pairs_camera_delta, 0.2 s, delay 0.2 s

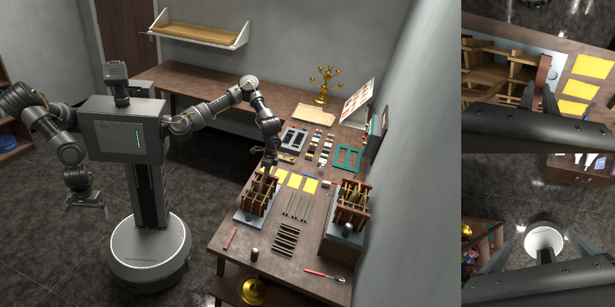R -550 246 1146, -6 81 58, -100 -7 0, 110. L 182 106 1483, -5 81 58, 41 -51 75, 17. Base. Camera 1063, 6 -81 -58

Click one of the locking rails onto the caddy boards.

R: position x=+1 y=+1 z=+0 rotation rx=+0.0 ry=-0.1 rz=+0.1 | L: position x=+1 y=+2 z=+1 rotation rx=+0.2 ry=-0.1 rz=+0.3 grip=-17 | base forward=+0 left=+0 turn_left=+0.0
